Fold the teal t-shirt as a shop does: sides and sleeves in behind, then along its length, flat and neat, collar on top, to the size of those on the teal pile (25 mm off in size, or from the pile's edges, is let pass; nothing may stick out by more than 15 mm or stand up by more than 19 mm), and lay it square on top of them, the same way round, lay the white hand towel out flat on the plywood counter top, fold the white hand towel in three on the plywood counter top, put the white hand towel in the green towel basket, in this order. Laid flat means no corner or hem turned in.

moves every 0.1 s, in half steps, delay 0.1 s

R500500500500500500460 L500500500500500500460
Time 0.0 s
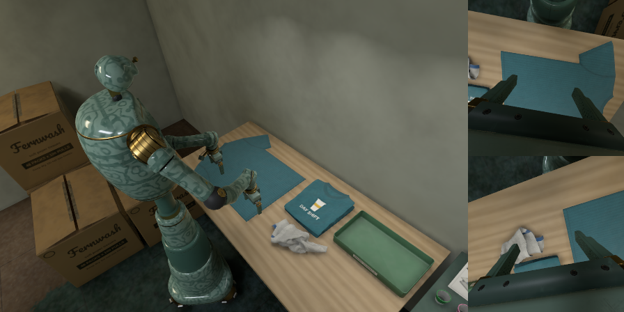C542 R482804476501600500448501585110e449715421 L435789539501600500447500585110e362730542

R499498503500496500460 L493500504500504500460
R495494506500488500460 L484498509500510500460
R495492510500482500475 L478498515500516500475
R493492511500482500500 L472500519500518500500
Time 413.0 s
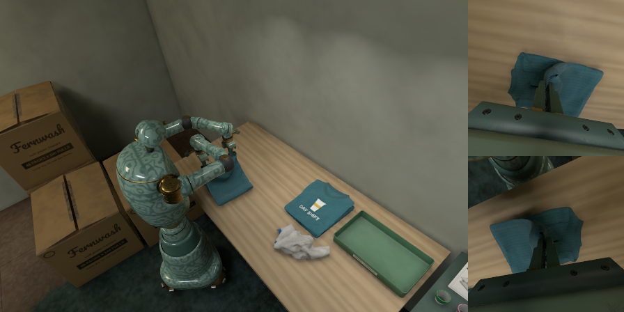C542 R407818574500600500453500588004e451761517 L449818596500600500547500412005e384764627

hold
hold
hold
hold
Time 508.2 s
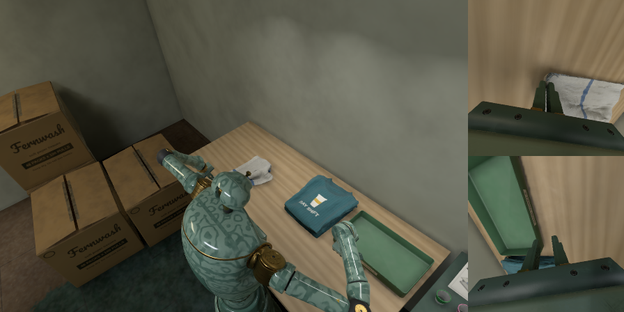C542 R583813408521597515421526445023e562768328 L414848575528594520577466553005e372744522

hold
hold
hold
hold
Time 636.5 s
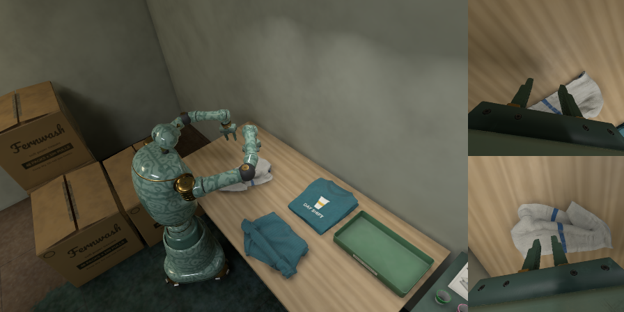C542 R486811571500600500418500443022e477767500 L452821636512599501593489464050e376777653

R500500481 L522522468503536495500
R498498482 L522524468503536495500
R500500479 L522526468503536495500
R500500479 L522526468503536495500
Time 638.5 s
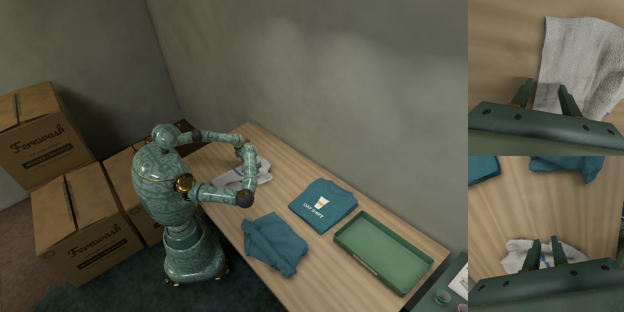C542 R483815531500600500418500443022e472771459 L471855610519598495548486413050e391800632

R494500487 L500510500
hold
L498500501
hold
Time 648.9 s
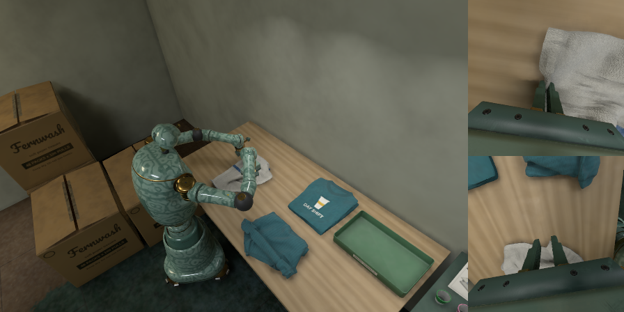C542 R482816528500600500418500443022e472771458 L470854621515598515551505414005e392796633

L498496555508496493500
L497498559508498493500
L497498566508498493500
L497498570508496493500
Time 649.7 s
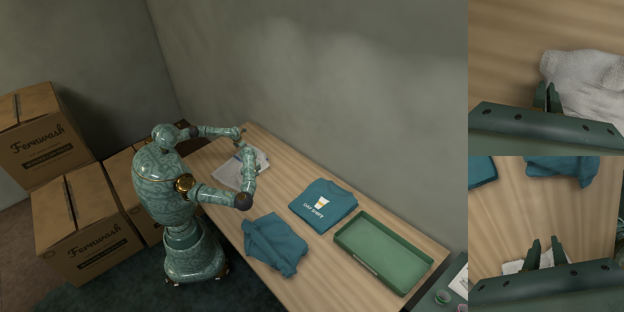C542 R482816529500600500418500443022e472771458 L469853651524593527556509418005e383796643

L493498573508496493500
L493500567508498493500
L491500566508498491500
L490500564508498491500
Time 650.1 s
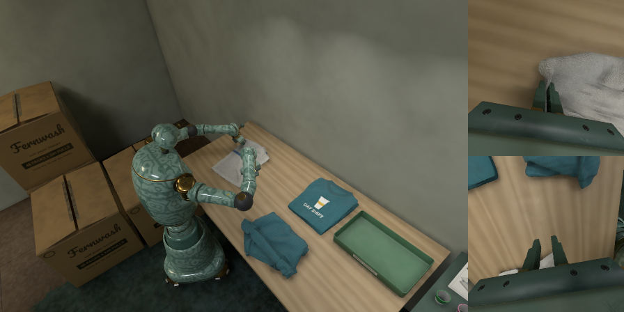C542 R482816528500600500418500443022e472771458 L468853667529590533558510420005e380796646

L490500564506498494500
L490500562506498494500
L491502559506498494500
L491502557506498494500
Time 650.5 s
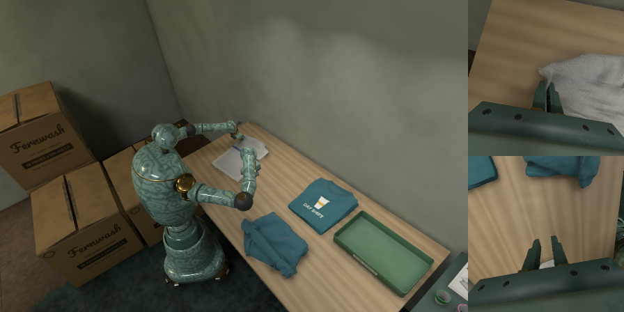C542 R482816528500600500418500443022e472771458 L466853681533587537560511421005e377797648

L489500554506498492500
L489500554506498494500
L491502551506498494500
L493502546506498494500
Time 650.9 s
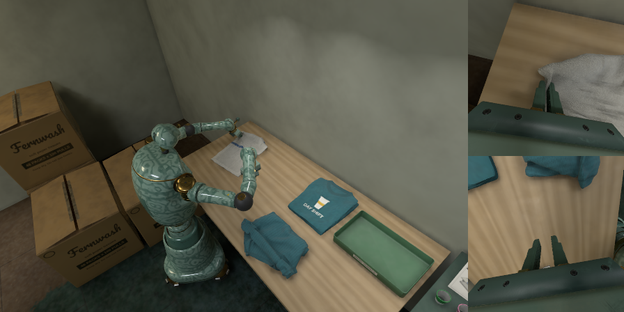C542 R482816529500600500418500443022e472771458 L464854692536584541562512422005e375797649

L490502543505498494500
L490502541505498494500
L490504536505498496500
L492502534503498497500
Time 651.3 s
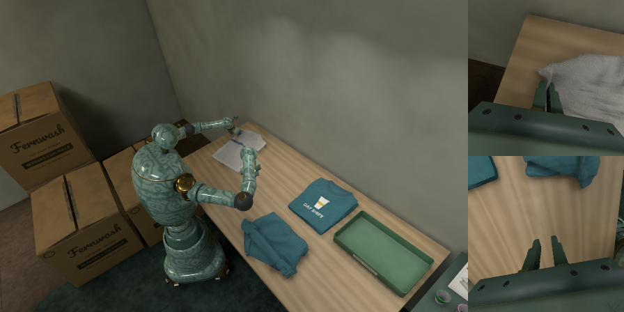C542 R482816529500600500418500443022e472771458 L462855702538581545563512424005e375797650

L494502529503500497500
L493500525503500497500
L495500516503498497500
hold
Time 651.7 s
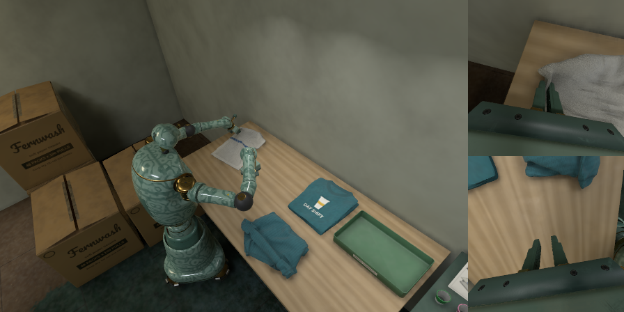C542 R482816529500600500418500443022e472771458 L461855707540579546564512424005e375798649

hold
hold
hold
L500498500498500501531
hold
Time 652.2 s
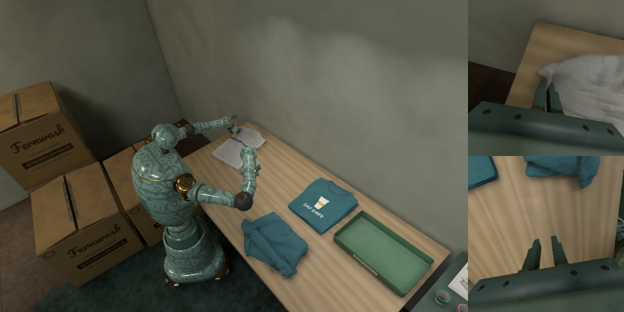C542 R482816529500600500418500443022e472771458 L461855707540579546564512424007e376798649

L498498501
hold
L498498501
L497494499497502499500
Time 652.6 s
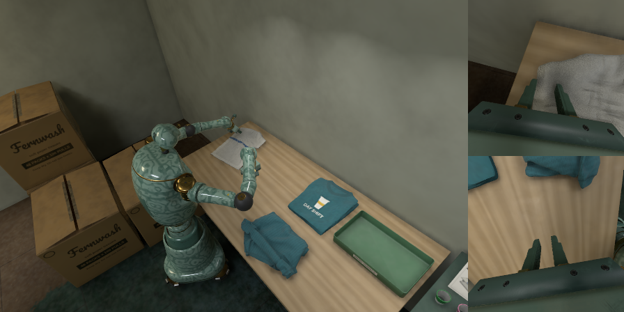C542 R482816529500600500418500443022e472771458 L460855707540579546564512424036e376797649

L495482497494504502500
L490468495493504504500
L487448491490502503500e477470526
L482440491490502503500e473466527
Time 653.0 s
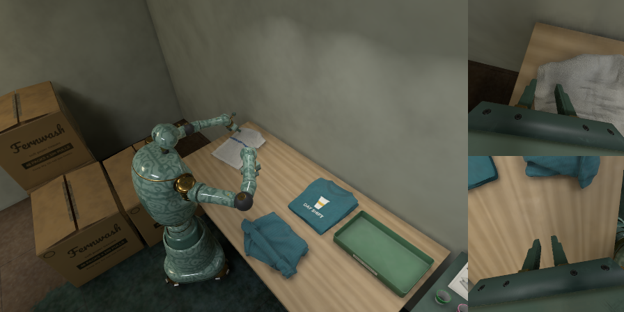C542 R482816529500600500418500443022e472771458 L459848706540582541562509422036e372794653

L487460493
L495484497
L499498498
hold
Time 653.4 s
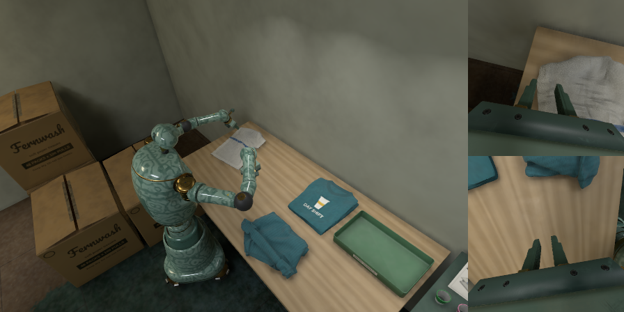C542 R482816529500600500418500443022e472771458 L457843705539584538561507421036e370791655

L497498497498500501494
L486494483497500503500
L476488470494500506500
L467488460492500507500
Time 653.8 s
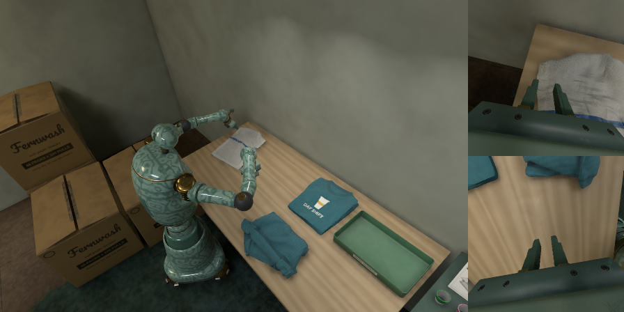C542 R482816529500600500418500443022e472771458 L455842702537586536561507421030e366791657

L465486454490500507500
L461488449488500510500
L458488444486498510500
L454490441487498512500
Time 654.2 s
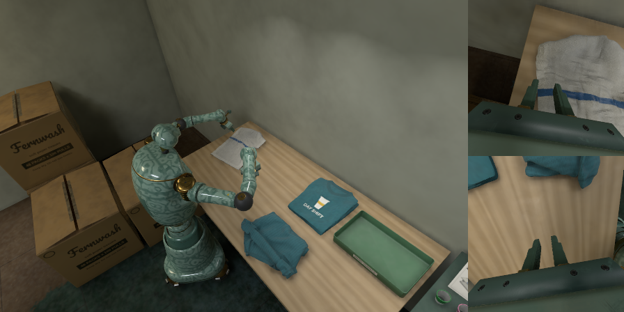C542 R482816529500600500418500443022e472771458 L446839691532590529561504421030e358790661

L451492438485500513500
L450494434483500514500
L450496434483498514500
L450498434483498514500
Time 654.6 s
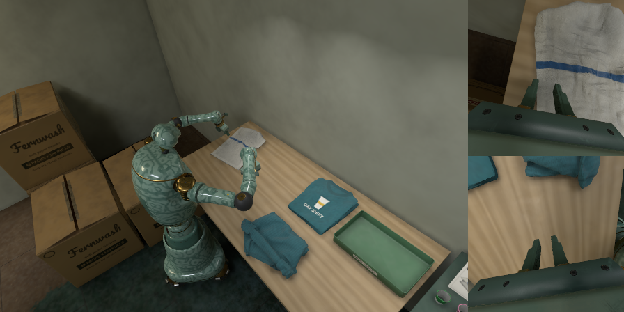C542 R482816529500600500418500443022e472771458 L436838677523595520561502421030e351788663

L450500432484498515500e480484508
L448506428484498515500e481484508
L448512428486498515500
L446524429486496517500
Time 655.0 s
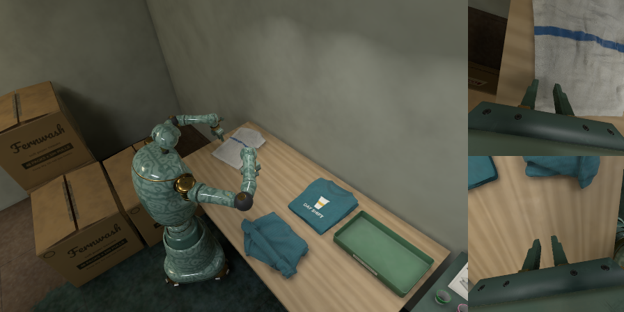C542 R482816529500600500418500443022e472771458 L425840662513599509562500422030e346785665

L450532434486496517500
L463536449486496515500
L477536465490498514500
L487536479494498508500
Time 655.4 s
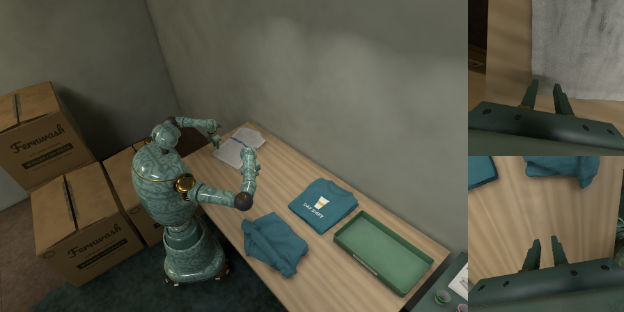C542 R482816529500600500418500443022e472771458 L417847651501600501564500423030e345788665

L495534489497500503500
L496532495
L499530498
L499528498
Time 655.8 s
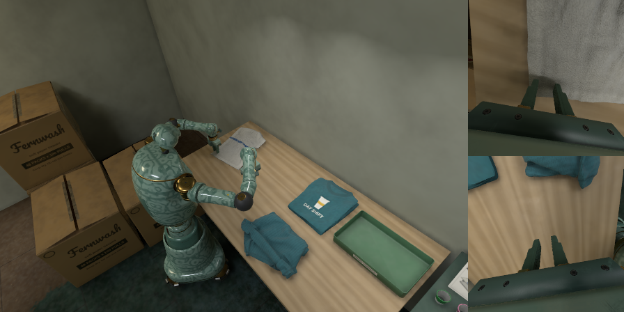C542 R482816529500600500418500443022e472771458 L416855649500600499564500423030e346791664

L498524501
L497514499
hold
L500500500
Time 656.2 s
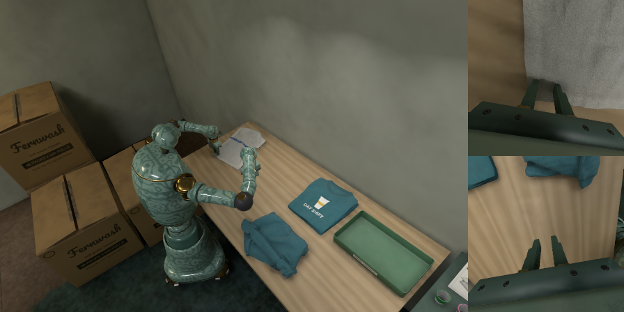C542 R482816528500600500418500443022e472771458 L416858649500600499564500423030e346793663

hold
hold
L500502500
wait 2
L500502500500500500497
hold
L500502500500500500497
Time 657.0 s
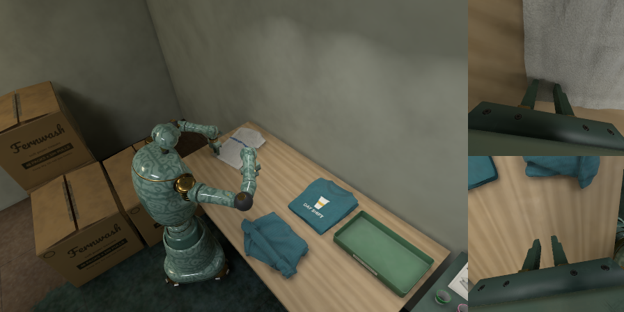C542 R482816528500600500418500443022e472771458 L416858649500600499564500423027e346793663

hold
L497502499500500500497
hold
L498502501500500500497
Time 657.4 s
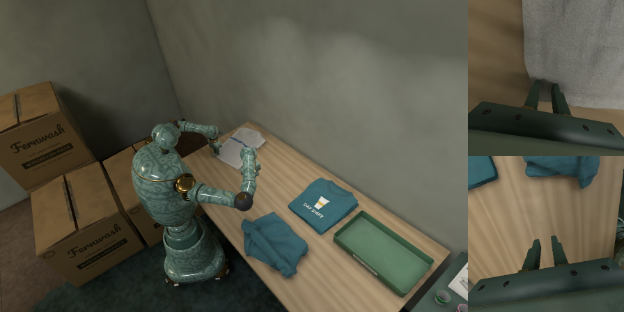C542 R482816528500600500418500443022e472771458 L416858649500600499564500423022e346793663

hold
L500502500500500500497
hold
L497502499500500500497
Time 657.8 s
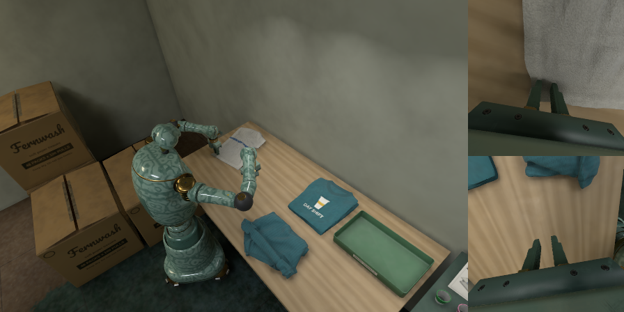C542 R482816528500600500418500443022e472771458 L416859649500600499564500423018e346793663

hold
L500502500500500500497
hold
L497502499500500500497
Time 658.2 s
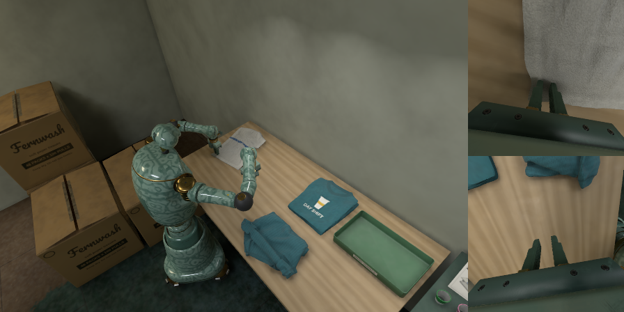C542 R482816528500600500418500443022e472771458 L416858649500600500564500423014e346793663

hold
L500502500500498500497
hold
L497502499500500500497
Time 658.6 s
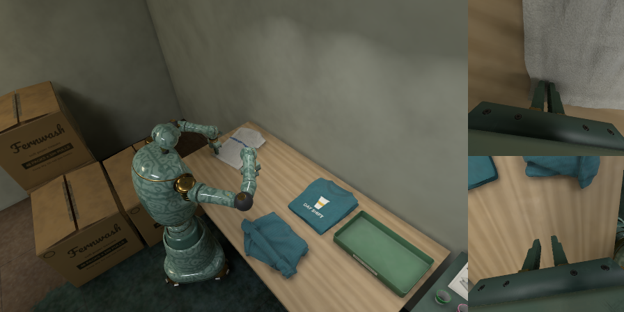C542 R482816528500600500418500443022e472771458 L416858649500600500565500424008e346793663

hold
hold
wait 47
L498496501499500503540
L498488501499500503540
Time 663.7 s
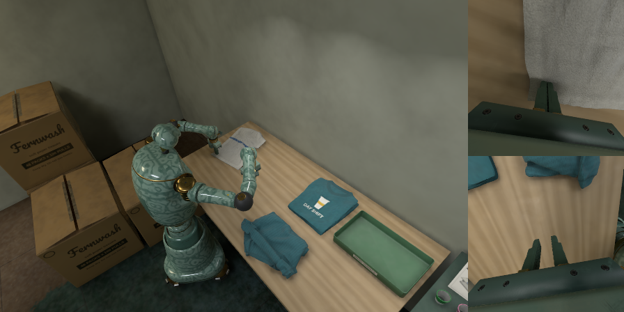C542 R482816528500600500418500443022e472771458 L416858649500600500565500424000e346793663

L499486503500500500540
L495488506499498498514
L493494511497492497500
L491498518494488495500
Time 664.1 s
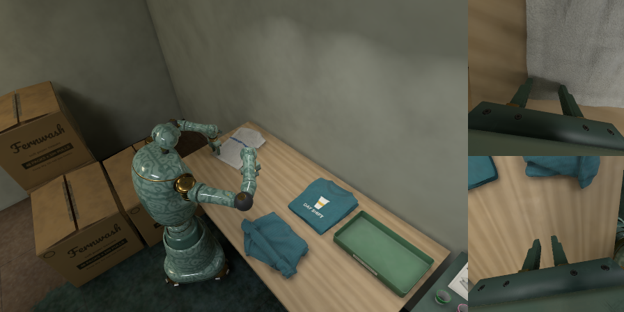C542 R482816528500600500418500443022e472771458 L415856650500600499566499425052e344792664

L493504513497492497500
L497510505497496499500
L500514500
L499516498
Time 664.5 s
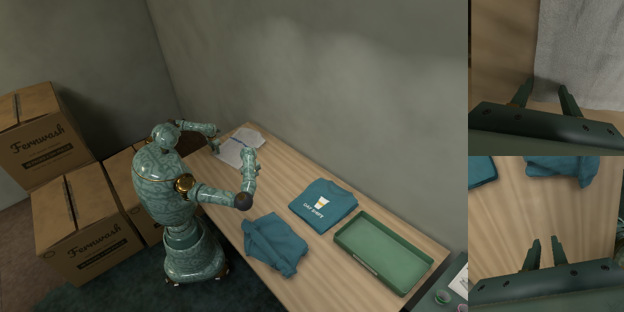C542 R482816528500600500418500443022e472771458 L415858652502600496570496428052e342793664

L497510499
hold
L498508501500500500500
hold
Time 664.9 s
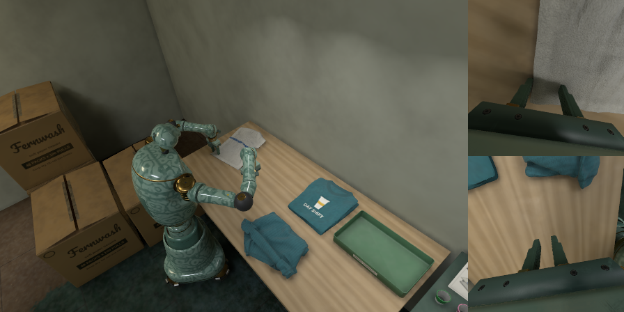C542 R482816528500600500418500443022e472771458 L415859652503600497570496428052e342793664

L497506499500500500497
hold
L497506499498500501497
hold
L499506498498500501497
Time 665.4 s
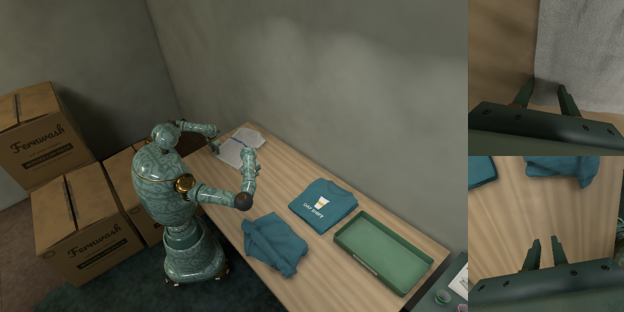C542 R482816528500600500418500443022e472771458 L414859652502600497570496428047e342793664

hold
L499506498499500498497
hold
L499506498498500501497
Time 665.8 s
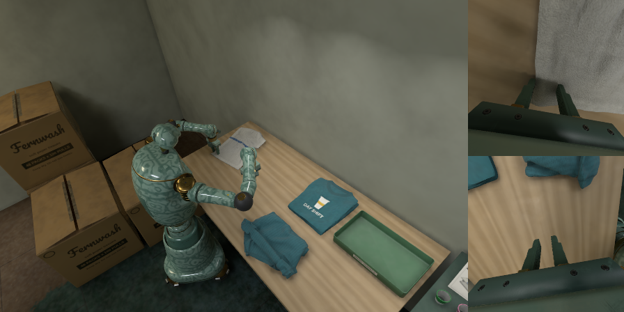C542 R482816528500600500418500443022e472771458 L415859652503600497570496428042e342793664

hold
L500506500500500500497
hold
L497506499498500501497
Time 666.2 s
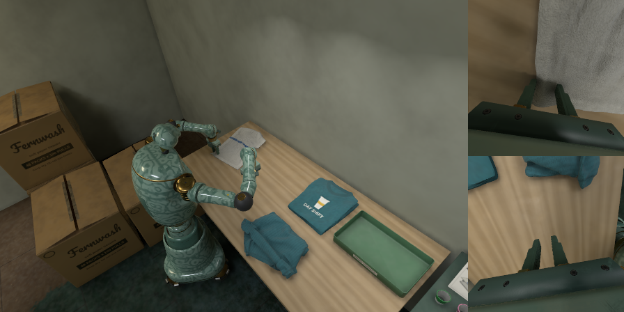C542 R482816528500600500418500443022e472771458 L415859652503600497570496428038e342793664

hold
L499506498500500500497
hold
L499506498498500501497
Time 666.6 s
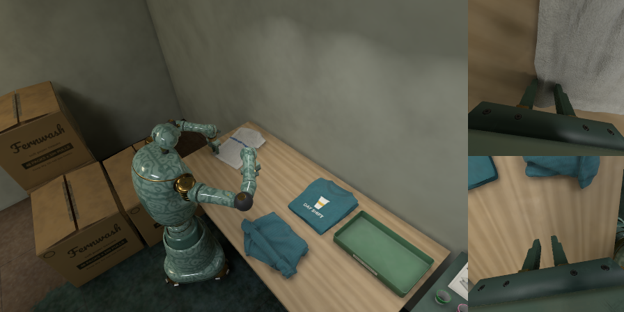C542 R482816528500600500418500443022e472771458 L415859652503600497570496428033e342793664

hold
L498506501500500500497
hold
L497506499500500500497
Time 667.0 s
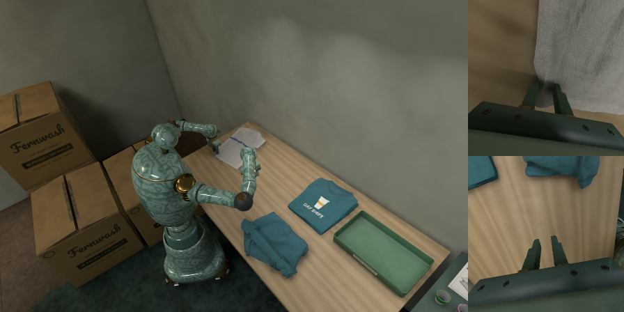C542 R482816528500600500418500443022e472771458 L415859652503600497570496428028e342793664

hold
L497506499498500501497
hold
L499506498498500501497
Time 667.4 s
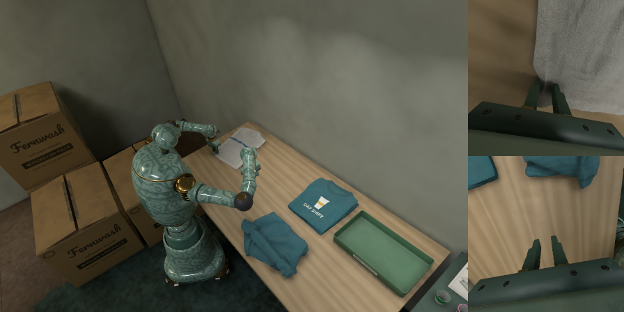C542 R482816528500600500418500443022e472771458 L415859652503600497570496428024e342793664

hold
L498506501500500500497
hold
L498506501500500500497
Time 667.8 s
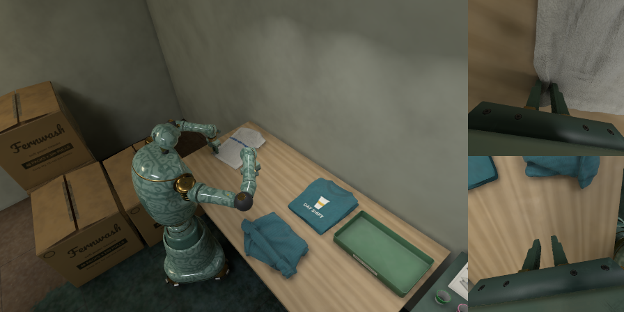C542 R482816528500600500418500443022e472771458 L415859652503600497570495429019e342793664

hold
L497506499501500502497
hold
L497506499498502501497
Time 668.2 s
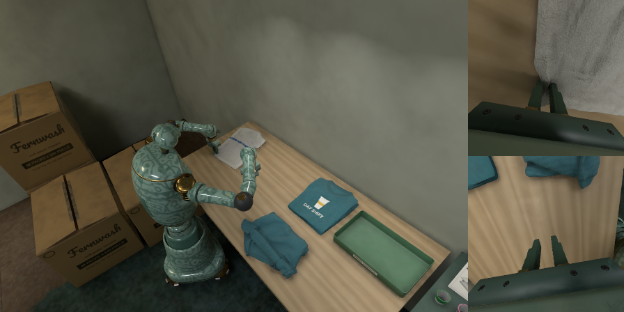C542 R482816528500600500418500443022e472771458 L415859652503600497570496429015e342793664

hold
L498506501500500500497
hold
L499506498501500502497
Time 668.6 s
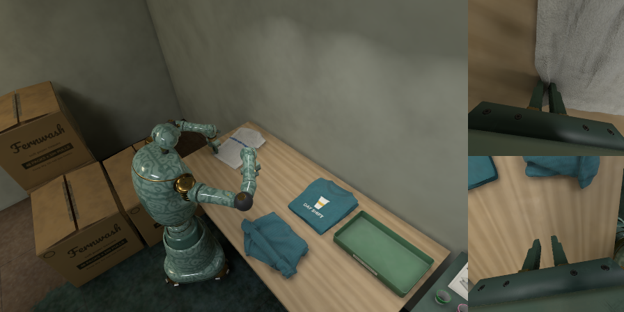C542 R482816528500600500418500443022e472771458 L415859652503600496570495428012e342793664

hold
hold
L499506498500500500497
hold
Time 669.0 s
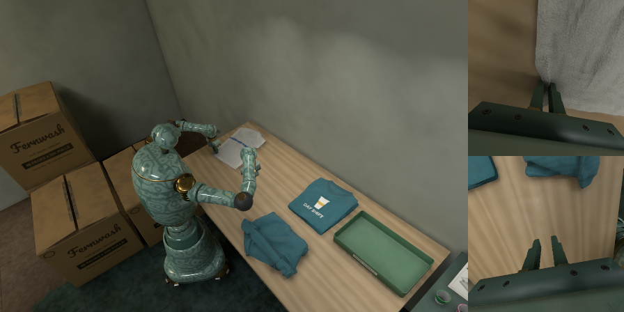C542 R482816528500600500418500443022e472771458 L415859652503600497570496428008e342793664

hold
hold
L499506498498500501497
hold
hold
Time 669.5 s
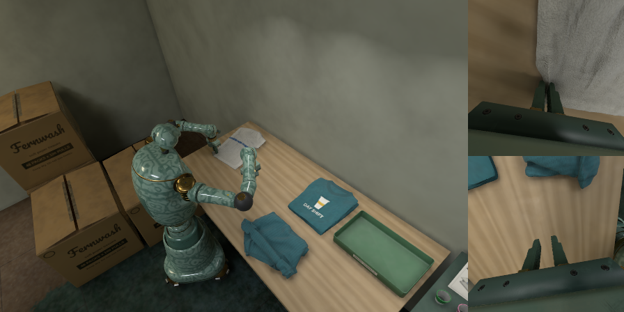C542 R482816528500600500418500443022e472771458 L415859652503600496570496428006e342793664

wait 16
L495498504
L492492509
L488490514502502499500
L483488520502504499506
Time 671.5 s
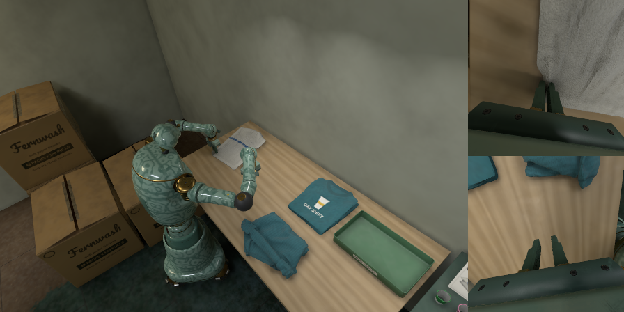C542 R482816529500600500418500443022e472771458 L414858654503600496569496428006e340793664

L479492527499510498500
L477498534497516499500
L471502540497518499500
L468502545497516499500
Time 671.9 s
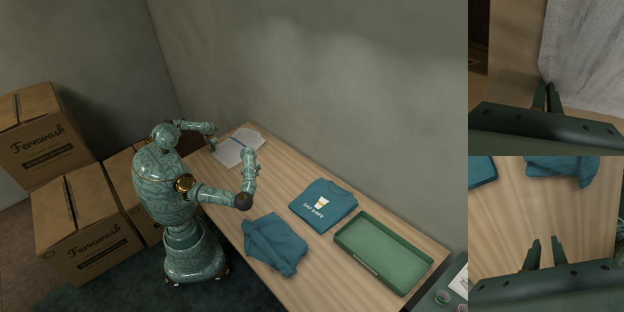C542 R482816529500600500418500443022e472771458 L409857660503600496563494422006e334792665

L467504548497516499500
L467506548497516499500
L469506543497514499500
L474506537497510499500
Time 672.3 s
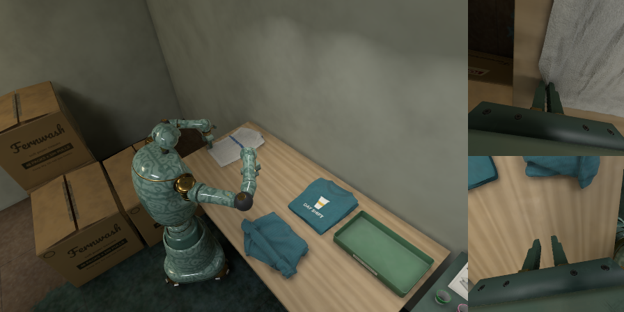C542 R482816529500600500418500443022e472771458 L402858671504600493553492415006e328792665

L486504521
L495502506
hold
hold
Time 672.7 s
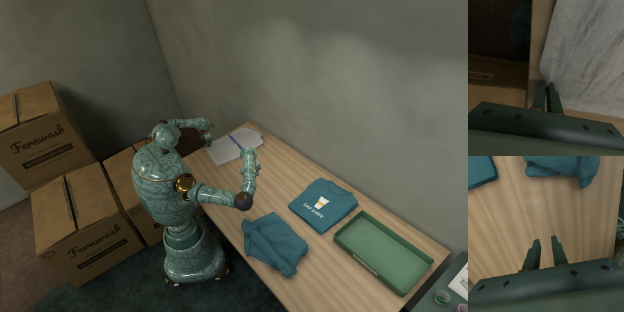C542 R482816528500600500418500443022e472771458 L399859675504600492550491414006e327792665

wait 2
L497500499502502499530
L498500501
L498498501500500500500
L500496500
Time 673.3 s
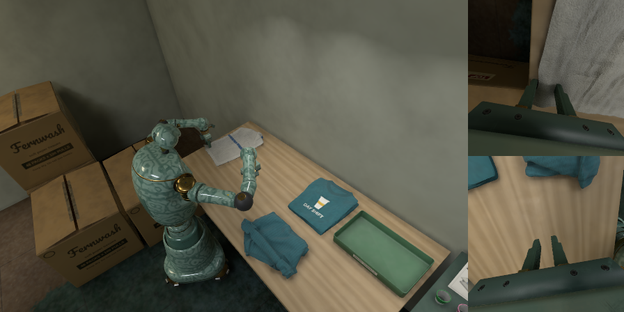C542 R482816529500600500418500443022e472771458 L399859675504600493550492414036e327792665

L500496500
L498494501
L498484501
L498472501
